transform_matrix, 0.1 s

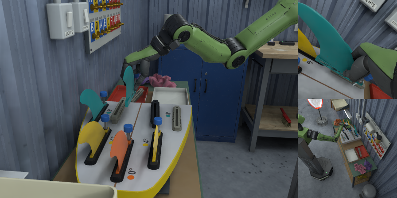R 613 -480 222, 11 -10 -99, 62 -77 15, 0, tips 14 39 123, 23 55 125, 6 54 125, -10 43 56. Base. Camera 1131 107 485, -66 -66 -36, -71 70 1
matrix: 0.774 0.623 0.114 0.613 0.632 -0.769 -0.097 -0.480 0.027 0.147 -0.989 0.222; gripper: 0.000; thumb: 0.014 0.039 0.123; index: 0.023 0.055 0.125; middle: 0.006 0.054 0.125; ring: -0.010 0.043 0.056
base: 0.000 0.000 0.000

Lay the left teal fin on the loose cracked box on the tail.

matrix: 0.774 0.623 0.114 0.613 0.632 -0.769 -0.097 -0.480 0.028 0.147 -0.989 0.222; thumb: 0.023 0.085 0.092; index: 0.018 0.028 0.109; middle: 0.004 0.029 0.108; ring: -0.010 0.044 0.056
base: -0.002 0.000 -0.011
